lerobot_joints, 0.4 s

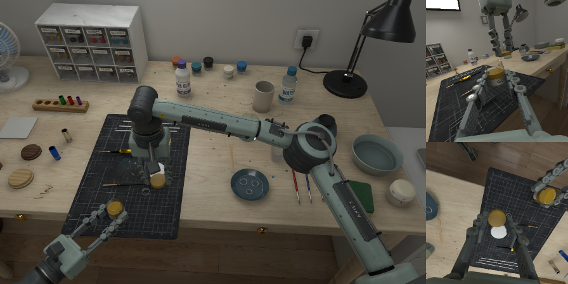R joints 106 22 -91 64 -78 101 -95, 655 -115 115, 1 1 -100, 66 75 1, 40. L joints 61 40 -65 78 157 -47 91, 666 15 68, 18 -98 0, -98 -18 0, 37. Torso joints 199. Camera 234 84 755, 49 -45 -75, -67 -74 1
{"right_j1.pos": 106.4, "right_j2.pos": 22.3, "right_j3.pos": -91.1, "right_j4.pos": 64.3, "right_j5.pos": -78.4, "right_j6.pos": 100.6, "right_j7.pos": -95.5, "right_grip.pos": 34, "left_j1.pos": 61.3, "left_j2.pos": 39.9, "left_j3.pos": -64.8, "left_j4.pos": 77.9, "left_j5.pos": 156.8, "left_j6.pos": -47.0, "left_j7.pos": 91.3, "left_grip.pos": 32, "t1.pos": 199.2}

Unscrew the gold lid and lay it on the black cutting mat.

{"right_j1.pos": 100.1, "right_j2.pos": 25.0, "right_j3.pos": -93.2, "right_j4.pos": 69.4, "right_j5.pos": -81.7, "right_j6.pos": 94.2, "right_j7.pos": -91.1, "right_grip.pos": 0, "left_j1.pos": 61.3, "left_j2.pos": 39.9, "left_j3.pos": -64.8, "left_j4.pos": 77.9, "left_j5.pos": 156.8, "left_j6.pos": -46.9, "left_j7.pos": 91.3, "left_grip.pos": 0, "t1.pos": 199.4}
